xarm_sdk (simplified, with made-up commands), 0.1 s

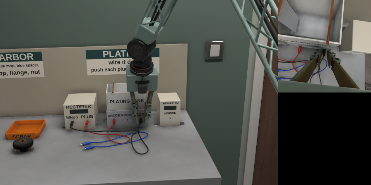R 788 23 61, 27 -16 -95, -50 -86 0, 24. Base. Camera -245 693 584, 80 -51 -32, -54 -84 -2
arm.set_servo_cartesian([788.0, 22.5, 60.9, -179.9, -18.4, -30.1])
arm.set_gripper_position(114)
base.move(0.0, 0.0, 0.0)

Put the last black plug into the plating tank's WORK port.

arm.set_servo_cartesian([787.4, 23.3, 60.3, -180.1, -18.6, -30.2])
